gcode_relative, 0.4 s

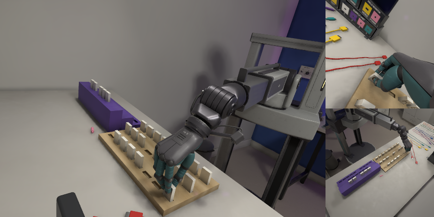R 817 -78 874, 4 -1 -100, 95 -31 4, 8, tips 15 36 123, 24 59 122, 6 58 124, -8 31 78, -18 32 70. Base. Camera 1192 92 1200, -81 -49 -33, -56 81 17

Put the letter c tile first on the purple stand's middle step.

G91 G1 X0.2 Y-0.3 Z-0.3 A0.0 B0.0 C0.0 S0.0
M100 (thumb) 2.1 17.5 -7.9
M100 (index) -0.9 -5.5 -1.6
M100 (middle) -0.9 -7.7 -4.6
M100 (ring) 0.0 -0.8 -3.3
M100 (little) 1.3 -0.9 -3.9
